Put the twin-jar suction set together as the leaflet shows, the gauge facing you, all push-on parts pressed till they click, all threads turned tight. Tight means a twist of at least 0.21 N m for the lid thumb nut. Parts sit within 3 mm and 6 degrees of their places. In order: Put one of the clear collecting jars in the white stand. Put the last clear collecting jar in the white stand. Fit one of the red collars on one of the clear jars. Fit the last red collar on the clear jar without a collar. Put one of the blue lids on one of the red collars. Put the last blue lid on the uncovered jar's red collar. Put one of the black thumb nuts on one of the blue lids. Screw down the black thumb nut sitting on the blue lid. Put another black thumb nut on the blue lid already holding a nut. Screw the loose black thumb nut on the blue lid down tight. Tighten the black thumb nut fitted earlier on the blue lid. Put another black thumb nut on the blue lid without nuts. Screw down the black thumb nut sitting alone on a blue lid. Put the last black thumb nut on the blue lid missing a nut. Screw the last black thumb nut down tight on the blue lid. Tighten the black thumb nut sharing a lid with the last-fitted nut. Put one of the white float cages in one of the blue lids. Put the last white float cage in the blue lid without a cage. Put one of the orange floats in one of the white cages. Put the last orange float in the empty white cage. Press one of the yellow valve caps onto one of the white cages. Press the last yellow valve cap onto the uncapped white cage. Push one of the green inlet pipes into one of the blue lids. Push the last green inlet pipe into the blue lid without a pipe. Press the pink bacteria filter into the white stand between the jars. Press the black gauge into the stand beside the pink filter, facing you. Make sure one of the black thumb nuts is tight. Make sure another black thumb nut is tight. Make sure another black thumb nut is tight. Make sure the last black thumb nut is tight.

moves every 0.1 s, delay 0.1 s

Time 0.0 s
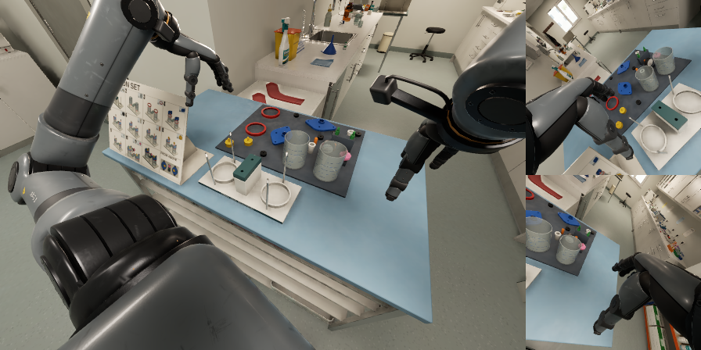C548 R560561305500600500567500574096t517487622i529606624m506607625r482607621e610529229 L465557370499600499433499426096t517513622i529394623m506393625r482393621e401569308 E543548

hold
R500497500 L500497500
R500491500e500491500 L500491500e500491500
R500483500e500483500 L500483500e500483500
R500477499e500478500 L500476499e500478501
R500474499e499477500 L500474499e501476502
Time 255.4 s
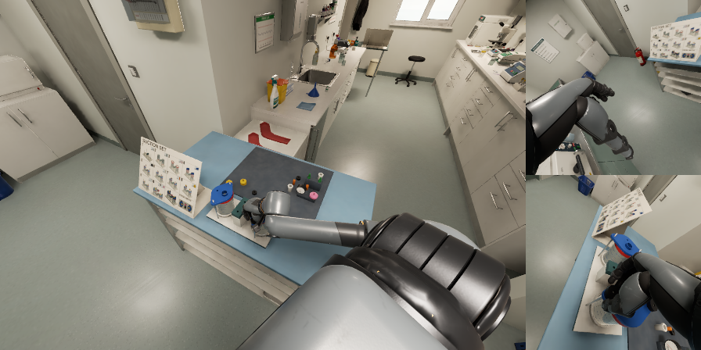C546 R490666350501600500423501564032t517522624i526571625m506571625r487541563e588602297 L355559218501600499562499421096t517513622i529394623m506393625r482393621e407570145 E462545

R501499502499457501500r500499502
R502499504500464501500
R502499504500467500500r500500501
R502499503499466499500
R501498501499465500500
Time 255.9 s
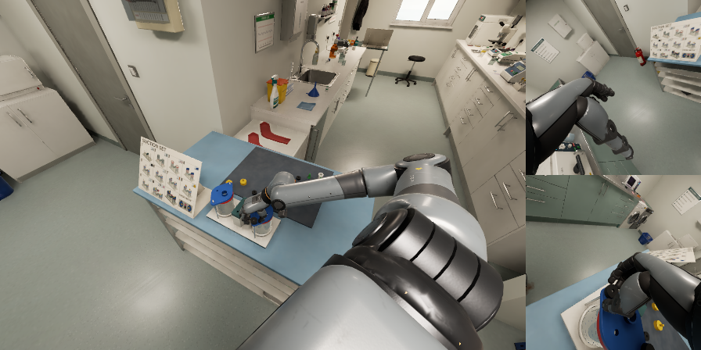C546 R491667351501600501400501495032t517522624i526571625m506571625r487540566e586575321 L355559218501600499562499421096t517513622i529394623m506393625r482393621e407570144 E462545

R499498499499465500500
R499499499498477500500
hold
hold
R500499499500500500500
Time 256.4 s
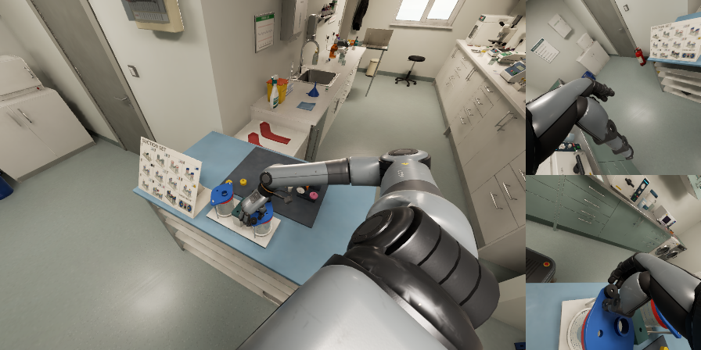C546 R491666351500600500410500456032t517522624i526571625m506571625r487540567e579575326 L355559218501600499562499421096t517513622i529394623m506393625r482393621e407570144 E462545

hold
Rt500503500i500496500m500497500
Rt500505500i499493500m500494500
R500501500500501500500t500505500
R500500500500502500500t500505500i499493500m500494500
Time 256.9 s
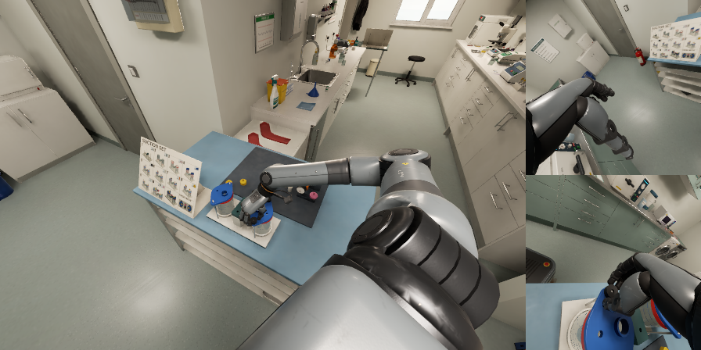C546 R491666351500600500410500456025t517526624i525567625m506567625r487540567e579575327 L355559218501600499562499421096t517513622i529394623m506393625r482393621e407570144 E462545

R501500500500505500500t500504500i500498499m500494499
R501501500501516500500t500499500m500494500
R501501501501528500500t501504499i499494499m500498499
R501501500500533500500t501510497i499491498m500496498r500500498e517496488
R501500500500534501500t502516495i499488497m500494496r500500497
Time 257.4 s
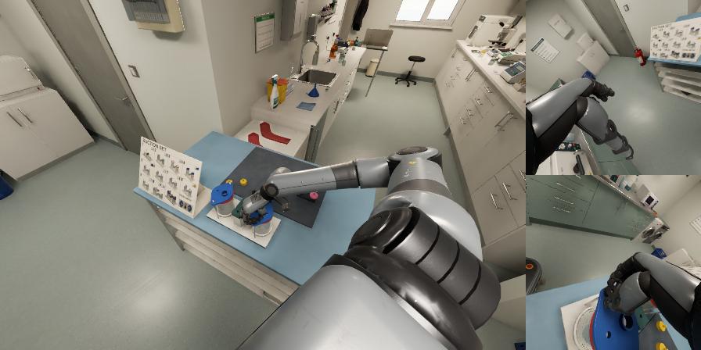C546 R491666351501600500401501485020t517527624i525565625m506563625r487540567e583573325 L355559218501600499562499421096t517513622i529394623m506393625r482393621e407570144 E462545

R500500499500533501500t502517496m500493497
R499500498500532501500t503516496r500500497e516535468
R499500498500538501500i499489497r500500497
R499500498501546500500
R500500499501552500500r500500497
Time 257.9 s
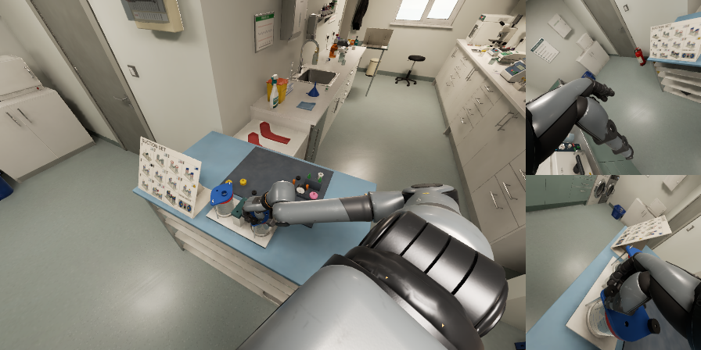C546 R490666350500600499413501549018t515528623i525564625m506562625r487540562e590586310 L355558218501600499562499421096t517513622i529394623m506393625r482393621e407570144 E462545

R500500499501554500500
R499500499501553500500e463551459
R499500500501553499500t504516496r500501497
R499500500500552499500
R499500500500553500500e443529484
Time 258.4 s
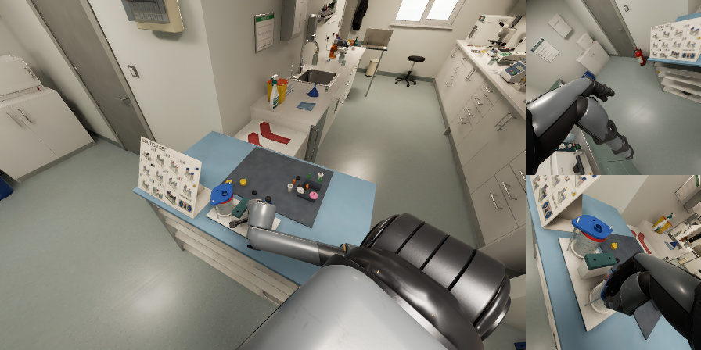C546 R491666351500600500494500600018t516528624i525564625m506562625r487541558e576616286 L355558218501600499562499421096t517513622i529394623m506393625r482393621e407570145 E462545

R499500500501553499500
R499500500500552499500t504516495r500502499
R499500499500537499500
R499500499500516499500
hold
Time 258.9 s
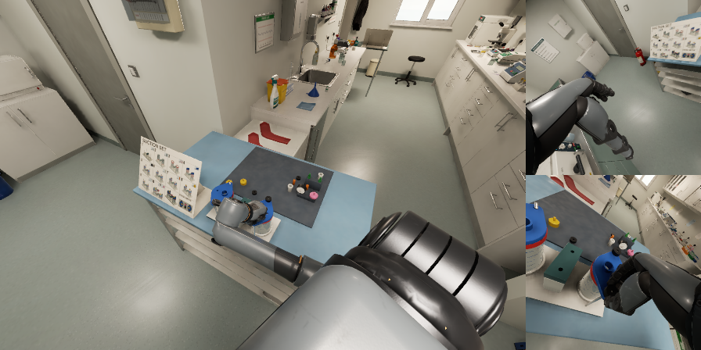C546 R491666351500600500568500573018t516528623i525564625m506562625r486543556e548626280 L355559218501600499562499421096t517513622i529394623m506393625r482393621e407570144 E462545

hold
R499499500499498500500t504515496i499490497
R499499500499493500500t501507499i500495499m500498499e509499504
R499500500500475500500t499500500i500501500m500501500
R499500500500458500500t499499500
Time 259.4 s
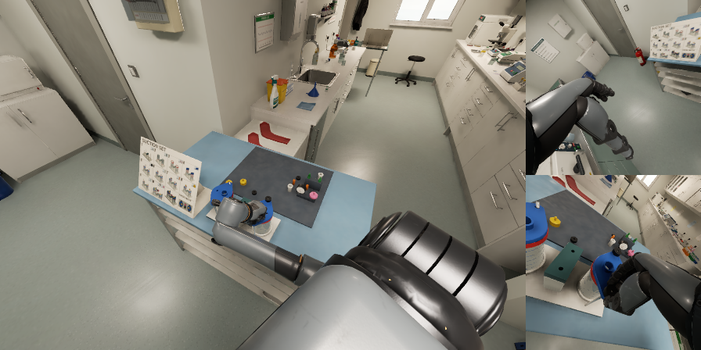C546 R491666351500600500562500578019t517528624i525565626m506562625r486543556e548626281 L355558218501600499562499421096t517513622i529394623m506393625r482393621e407570144 E462545

R500500500500449500500t500498500i500502500m500502500e557482509
R500500500499448500500t501498500i500502500m500502500
R500500500499448500500t500496500i500503500m500504500e554469518
R499500500499448501500t500495500i501506499m500508500r500498504
R500500500499448501500i500504499m500506499r500499505e543455532
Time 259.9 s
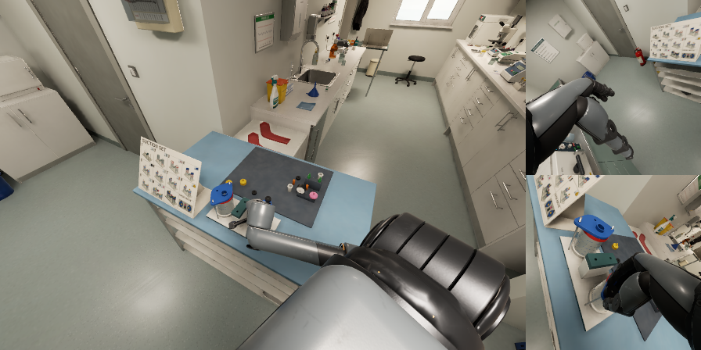C546 R490666351501600500472501596027t516524624i525568626m506567625r486543556e575616287 L355558218501600499562499421096t517513622i529394623m506393625r482393621e407570144 E462545

R501500500500448501500t501499500m500503500r500499505
R501499500499449501500t501501500r500499506
R501499501499451501500i500499500
R501499503499458501500r500499504
R502499504499464501500
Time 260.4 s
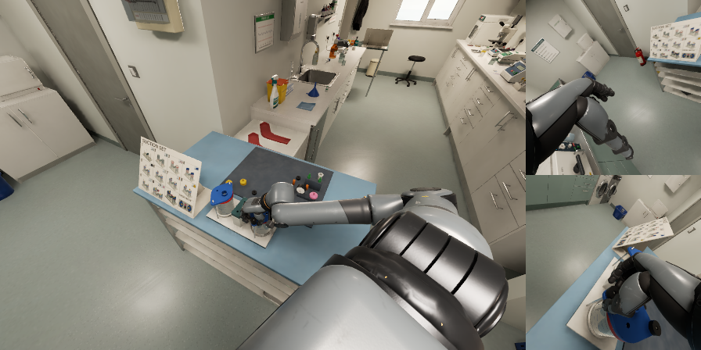C546 R490666350501600500406501533032t517522624i526571625m506571625r487541565e590588309 L355558218500600499562499421096t517513622i529394623m506393625r482393621e407570144 E462545

R502499504499468500500
R502498503500468500500r500500501
R501498501499466500500
R500499500499465500500
R499499499499475500500
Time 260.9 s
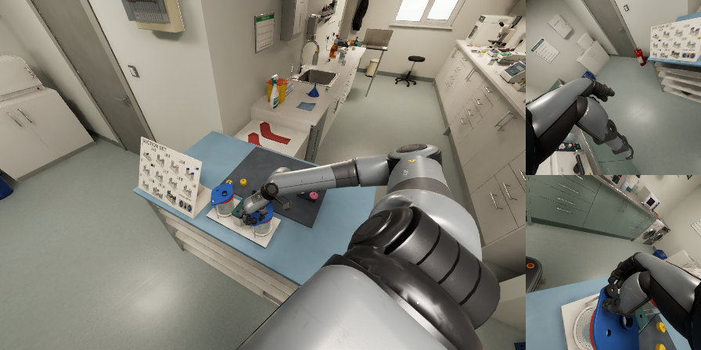C546 R491666351500600501404500470032t517523624i526571625m506571625r487541567e582572326 L355559218501600499562499421096t517513622i529394623m506393625r482393621e407570145 E462545

hold
R499499500
hold
Rt500501500i500499500m500498500
Rt500505500i499495500m500494500
